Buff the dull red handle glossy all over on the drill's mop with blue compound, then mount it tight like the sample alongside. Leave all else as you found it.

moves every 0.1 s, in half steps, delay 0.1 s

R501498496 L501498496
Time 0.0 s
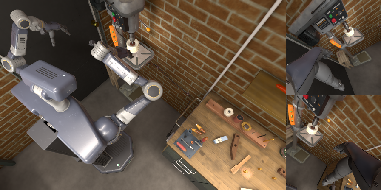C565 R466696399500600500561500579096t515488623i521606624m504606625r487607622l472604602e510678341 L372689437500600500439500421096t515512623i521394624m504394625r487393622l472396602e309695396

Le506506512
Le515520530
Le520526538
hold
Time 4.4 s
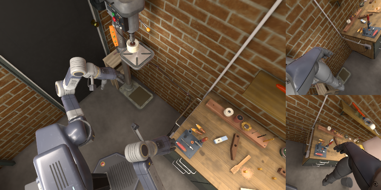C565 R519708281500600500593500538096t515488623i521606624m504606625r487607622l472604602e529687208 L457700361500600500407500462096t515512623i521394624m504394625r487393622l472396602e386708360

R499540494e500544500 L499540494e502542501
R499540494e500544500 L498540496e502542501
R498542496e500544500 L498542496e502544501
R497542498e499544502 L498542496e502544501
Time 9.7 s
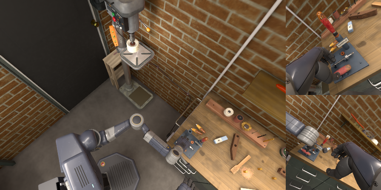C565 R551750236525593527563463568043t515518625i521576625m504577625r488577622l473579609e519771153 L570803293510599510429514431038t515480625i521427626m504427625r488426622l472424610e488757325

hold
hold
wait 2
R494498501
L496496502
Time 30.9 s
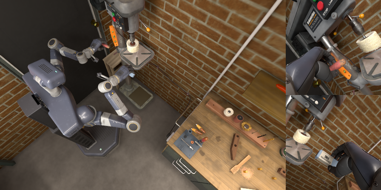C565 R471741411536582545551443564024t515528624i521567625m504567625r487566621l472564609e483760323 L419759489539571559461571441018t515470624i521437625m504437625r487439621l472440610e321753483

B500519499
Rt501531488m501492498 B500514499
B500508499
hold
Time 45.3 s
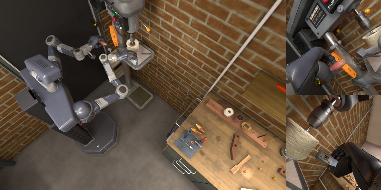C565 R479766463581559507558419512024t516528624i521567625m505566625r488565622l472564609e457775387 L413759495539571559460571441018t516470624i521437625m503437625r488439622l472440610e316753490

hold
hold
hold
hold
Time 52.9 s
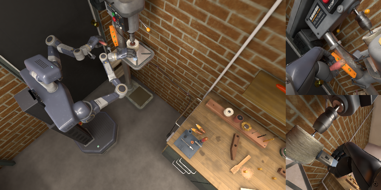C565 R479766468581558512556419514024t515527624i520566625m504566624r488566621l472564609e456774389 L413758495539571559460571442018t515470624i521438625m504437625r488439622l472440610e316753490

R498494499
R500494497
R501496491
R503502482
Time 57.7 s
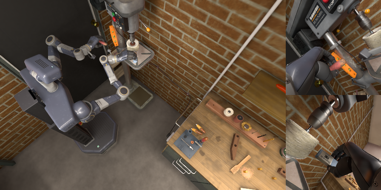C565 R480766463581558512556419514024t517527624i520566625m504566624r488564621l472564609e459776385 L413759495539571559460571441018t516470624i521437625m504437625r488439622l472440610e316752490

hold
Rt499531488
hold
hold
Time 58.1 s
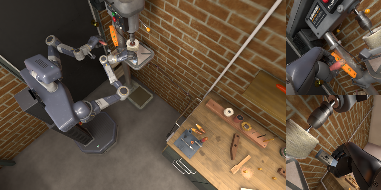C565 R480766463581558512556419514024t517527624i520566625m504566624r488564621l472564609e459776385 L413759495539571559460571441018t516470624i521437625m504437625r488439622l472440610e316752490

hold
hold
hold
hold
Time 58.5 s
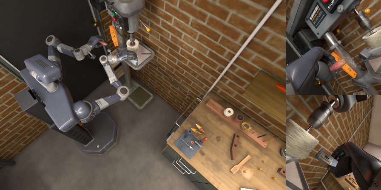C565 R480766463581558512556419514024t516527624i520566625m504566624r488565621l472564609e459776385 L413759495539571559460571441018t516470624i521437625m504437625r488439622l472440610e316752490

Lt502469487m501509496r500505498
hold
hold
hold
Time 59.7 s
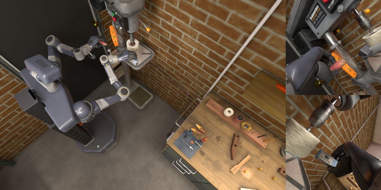C565 R480768463575564513562424519024t516527624i520566625m504566624r488565621l472564609e460776384 L413759495539571559460571441018t516470624i521437625m505437625r487440621l472440610e316753490

R506510495487484530500
R505512496488484531500
R507514497488486531500
R508512496487486530500
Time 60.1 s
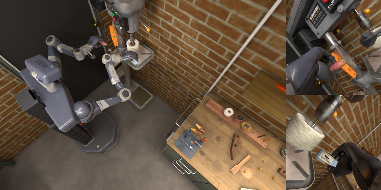C565 R481771463558581514574441533024t516527624i520566625m504566624r488565621l472564609e462776381 L413759495539571559460571441018t516470624i521437625m505437625r487440621l472440610e316753490

R508512496487484530500
R508512496487484532500t501531488
R508514496487486532500
R508514496487486530500
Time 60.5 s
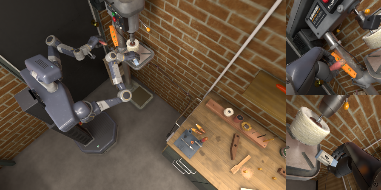C565 R482775462536593510581464547024t516527624i520566625m504566624r488565621l472564609e463776380 L413759495539571559460571441018t516470624i521437625m505437625r487440621l472440610e316753490

R507514497487484530500e503488500
R508514499488486531500e502486501
R509516501490486528500e500486507
R509522511492488521500
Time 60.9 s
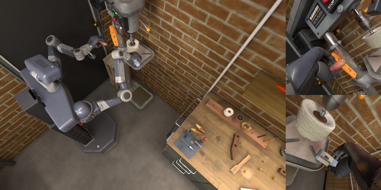C565 R483779462513599502580489559024t516527624i520566625m504566624r488565621l472564609e463774380 L413758495539571559460571441018t516470624i521437625m505437625r487440621l472440610e316753490

R511528522494492515500
R511536532497496508500
R512542538
R511540537
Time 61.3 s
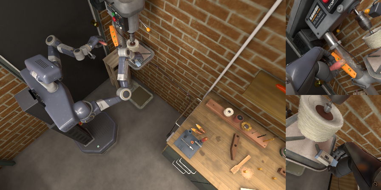C565 R484785467500600497577502564024t516527624i520566625m504566624r488565621l472564609e461773383 L413759495539571559460571441018t516470624i521437625m505437625r487440621l472440610e316753490

R508534530
R502528518
R499522509t501524492i500486496m500494498r500498500
R496514502500500500500t500508498i500495499m500498499r500499500
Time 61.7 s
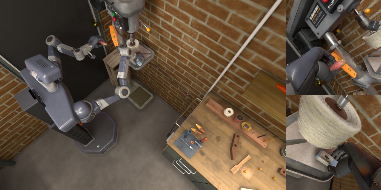C565 R486794474500600497577502564024t516527624i520566625m504566624r488565621l472564609e458774386 L413759495539571559460571441018t516470624i521437625m505437625r487440621l472440610e316753490

R497508500t500499500i500501500m500501500r500501500l500501500
R498504499t500498500i500502500m500502500r500502500l500503500
Rt500498500i500503500m500503500r500503500l500504500
Rt500497500i500504500m500504500r500504500l500505500 Lt501468487m500508497
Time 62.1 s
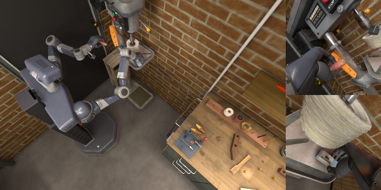C565 R486796475500600497577502564028t516525625i520568625m504567625r488566622l472565609e458775387 L413758495539571559460571441018t516470624i521437625m505437625r487440621l472440610e316753490

Rt500491500i500509500m500508500r500509500l500512500
Rt499493500i501506500r500508500
Rm500504501
hold
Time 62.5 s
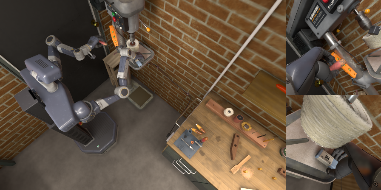C565 R486796475500600497577502564042t516518625i520576625m504575625r488575622l472577610e458775387 L413759495539571559460571441018t516470624i521437625m504437625r487440621l472440610e316753490

hold
hold
Rt500501500
hold
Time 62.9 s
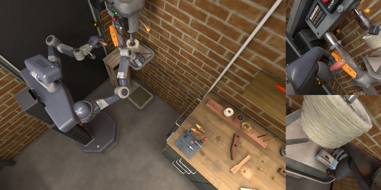C565 R486796475500600497577502564044t515517624i521576625m504576626r488576622l472579609e458775387 L413759495539571559460571441018t516470624i521437625m504437625r487440621l472440610e316753490

hold
hold
hold
R502490494
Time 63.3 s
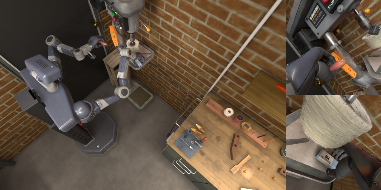C565 R486796475500600497577502564043t515518624i521576625m504576626r488576622l472579609e458775387 L413759495539571559460571441018t516470624i521437625m504437625r487440621l472440610e316753490

R502480490
R503466482
R501456474
R493444458
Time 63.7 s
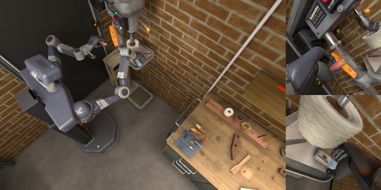C565 R486792473500600497577502564043t515518624i521576625m504576626r488576622l472579609e459774386 L413759495539571559460571441018t516470624i521437625m504437625r487440621l472440610e316753490

R483436444
R479440436506500502500e527492465
R480448435511500505500t500501500r499499500l500498500e527502458 L501498496
R487462442518498510500t500506499i500498500m500498499 L513496492500506500500
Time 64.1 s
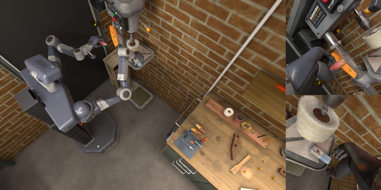C565 R484780463500600499577500564043t515518624i521576625m504576626r488576622l472579609e463772381 L413759495539571559460571441018t516470624i521437625m504437625r487440621l472440610e316753490

R494474449527498514500t500502500m500498500 L529492486498512499500
R497480452531498515500t500506499i500497500m500498500r500499500 L552486478497520498500
R501482454534498514500t500498500i500499500m500500501 L574482471495528497500e533502506
R499484456534498514500 L586480465495534494500e539502503
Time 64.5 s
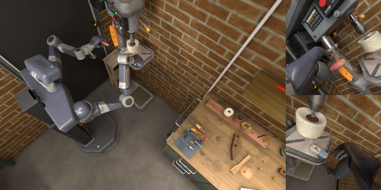C565 R482773452492598517576495565037t515521624i521574625m504574625r487575622l472577609e467779370 L420757493545571554456570444018t516470624i521437625m504437625r487440621l472440610e319753491

R499484456533498516500 L590478463495536494500e541506504
R499484456533496516500m500500499 L590478463495536494500e544510504
R498484457534496514500 L590478466495536494500e549506500
R498486457534498514500 L591480468495536497500e550502498
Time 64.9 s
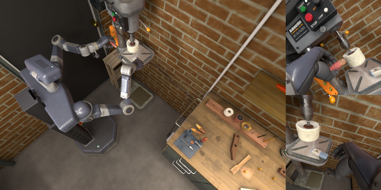C565 R482769444480589541576487564039t515519624i521574625m504574626r487575622l472577609e466791361 L440753485559571537445570454018t516470624i521437625m504437625r487440621l472440610e328754491

R500486458534498514500 L589482474496534495500e551504497
R500488458534498514500 L580490488496526495500t500468486r501505498e547504496
R497488459534498514500 L568500501498518496500
R497486459534496514500 L545504509500510497500
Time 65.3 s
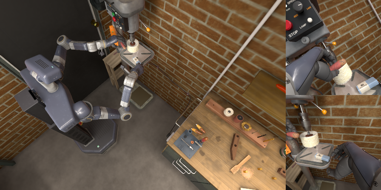C565 R482766436471573562577479561039t515519624i521574625m504574625r487575622l472577609e461803353 L460750480568571520437570465018t516470624i521437625m504437625r487440621l472440610e338754491

R497486459534496514500 L522506511
R497486459533498516500 L508502506
R496486461533498516500 L502500501
R498488462534496514500
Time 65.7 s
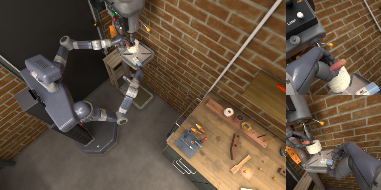C565 R481762428462551577579473556039t515519624i521574625m504574625r487575622l472577609e453813349 L467751482569570516437570468018t515470624i521437625m504437625r488439621l472440610e343755490

R498488462534496514500
R498488462534498514500
R498488462534498514500
R496488463532498513500
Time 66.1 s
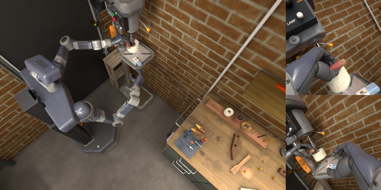C565 R481759420456526586581469550039t515519624i521574625m504574625r487575622l472577609e443821347 L467751482570570517437571468018t515470624i521437625m504437625r488439621l472440610e343755490

R496490468528498512500
R497492476521498508500
R499494484514498505500
R499498492508498503500
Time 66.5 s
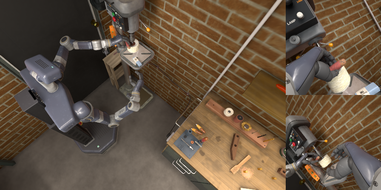C565 R481756413454503589583466544039t515519624i521574625m504574625r487575622l472577609e435826346 L467751482570570517437571468018t515470624i521437625m504437625r488439621l472440610e343755490

hold
hold
R497498500
hold
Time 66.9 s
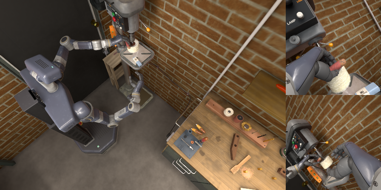C565 R481756412453500588583466544039t515519624i521574625m504574625r487575622l472577609e434826346 L467751482570570517437571468018t515470624i521437625m504437625r488439621l472440610e343755490

hold
R497498500
R496500502 Lt501468486r501504499
hold
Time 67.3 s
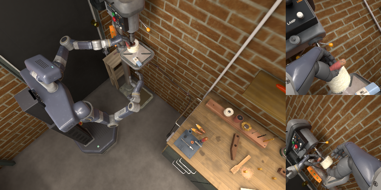C565 R481756412453500588583466544039t515519624i521574625m504574625r487575622l472577609e434826346 L467751482570570517437571468018t515470624i521437625m504437625r488439621l472440610e343755490

hold
hold
hold
hold
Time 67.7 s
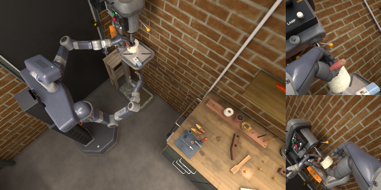C565 R481756413453500588583466544039t515519624i521574625m504574625r487575622l472577609e434826346 L467751482570570517437571468018t515470624i521437625m504437625r488439622l472440610e343755490

hold
hold
hold
hold
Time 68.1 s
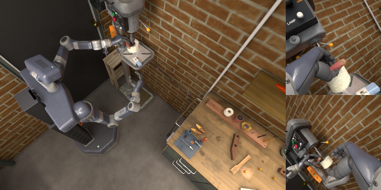C565 R481756413453500588583466544039t515519624i521574625m504574625r487575622l472577609e434826346 L467751482570570517437571468018t515470624i521437625m504437625r488439622l472440610e343755490

hold
hold
hold
hold
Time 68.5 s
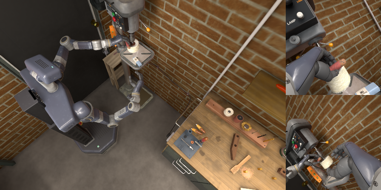C565 R481756413453500588583466544039t515519624i521574625m504574625r487575622l472577609e434826346 L467751482570570517437571468018t515470624i521437625m504437625r488439622l472440610e343755490

hold
hold
hold
hold
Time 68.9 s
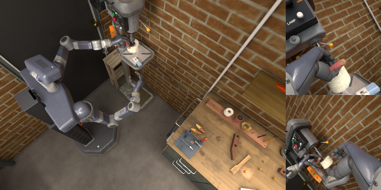C565 R481756413453500588583466544039t515519624i521574625m504574625r487575622l472577609e434826346 L467751482570570517437571468018t515470624i521437625m504437625r488439622l472440610e343755490

hold
L498504499t502468487m501509496r500505498
L498510499497500500500
L498516499497498500500
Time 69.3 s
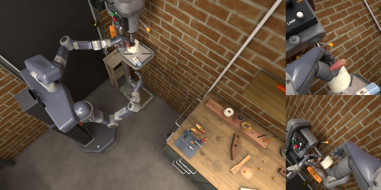C565 R481756413453500588583466544039t515519624i521574625m504574625r487575622l472577609e434826346 L467751482570570517437571468018t515470624i521437625m505437625r488439622l472440610e343756490

L497518500498498499500
L497514500
L497508505
L497506505502500501500
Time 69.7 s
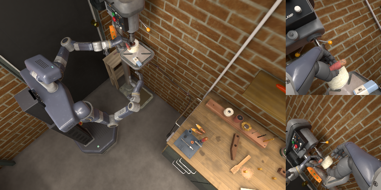C565 R481756413453500588583466544039t515519624i521574625m504574625r487575622l472577609e434826346 L467755482570570516437570466018t516470624i522438625m505437625r488439621l472440610e343759491

R498498499 L495504507503500502500
L498504506503500502500
L498504506503500502500
L498504506504500501500
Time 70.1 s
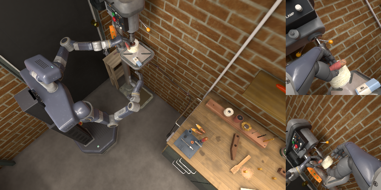C565 R480756413453500588583466544039t515519624i521574625m504574625r487575622l472577609e434826346 L466756484569570518437570468018t515470624i522437625m505437625r488438621l472440610e342759491

L497502505506500502500e494490501
L497502505506500502500
L497502505506500502500t504468487m499508497r501504499
L495502507505500503500
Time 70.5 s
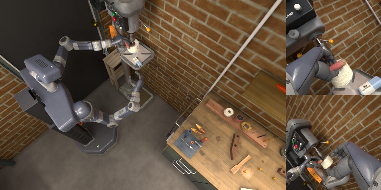C565 R481755413453500588583466544039t515519624i521574625m504574625r487575622l472577609e434826346 L466756486568570521436571471018t515470624i521438625m505437625r488438621l472440610e340757491

L497500508503500502500
L497500508504500501500
L495502507504498501500
L495502507503498502500
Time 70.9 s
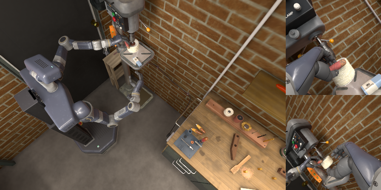C565 R481756413453500588583466544039t515519624i521574625m504574625r487575622l472577609e434826346 L465756488567571524435571474018t515470624i521437625m504437625r489438622l472440610e339756491

L497500505503500502500
L498500506
L497502508502500501500
L495502507502500501500
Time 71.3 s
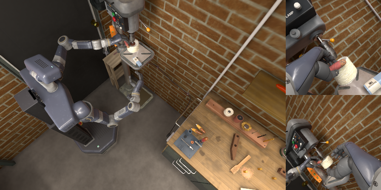C565 R481756413453500588583466544039t515519624i521574625m504574625r487575622l472577609e434826346 L464756490566571526434571475018t515470624i521437625m504437625r489438622l472440610e339755491

L495500507504500501500
L497500508504500501500
L497500508503500502500
L495500507503500502500
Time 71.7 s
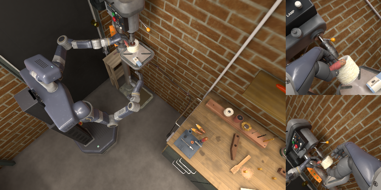C565 R481756413453500588583466544039t515519624i521574625m504574625r487575622l472577609e434826346 L463756492565570528434571477018t515470624i521437625m504437625r489438622l472440610e337755491

L495500507504500501500
L498500506504500501500
L497500508506500502500
L495500507506498502500
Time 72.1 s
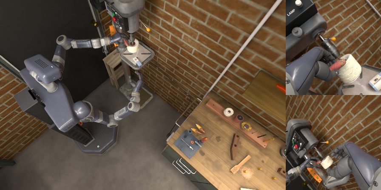C565 R480756413453500588583466544039t515519624i521574625m504574625r487575622l472577609e434826346 L463756494565570529433571478018t516470624i521437625m504437625r489438622l472440610e336754491

L497500505506498502500
L498498503511500505500
L498498503514500508500
L496500502512496504500e501488498
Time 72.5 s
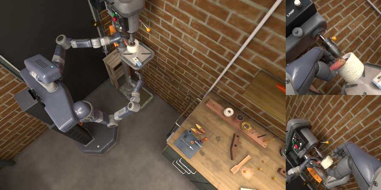C565 R481756413453500588583466544039t515519624i521574625m504574625r487575622l472577609e434826346 L462755495563570534431570482018t516470624i521437625m504437625r489439622l472440610e336752491

L496500499509494501500
L493502495502492501500
L492504494498490499500
L492506494497488498500
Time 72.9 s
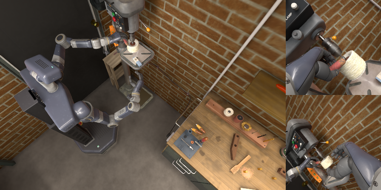C565 R481756413453500588583466544039t515519624i521574625m504574625r487575622l472577609e434826346 L461755496560569540431570483018t516470624i521437625m504437625r489439622l472440610e336750491

L492504494495490497500
L497504493492496497500
L500504493492504497500
L503502492491508496500
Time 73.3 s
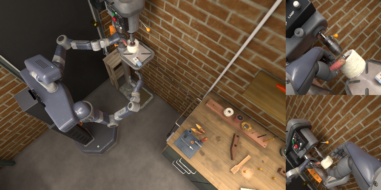C565 R480756413453500588583466544039t515519624i521574625m504574625r487575622l472577609e434826346 L459756495559570541434571476018t516470624i521437625m504437625r489439622l472440610e337754491

L503502492490508498500
L505502493492508497500
L504502491497506498500
L505502489496504499500
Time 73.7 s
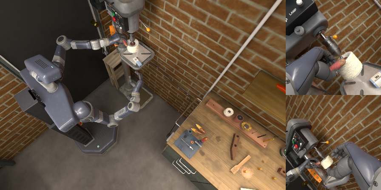C565 R480756413453500588583466544039t515519624i521574625m504574625r487575622l472577609e434826346 L460757494563570532434571475018t516470624i521437625m504437625r489439622l472440610e336755491

L505500486496504499500
L505500489
L504502491498502499500
L502502490497504498500
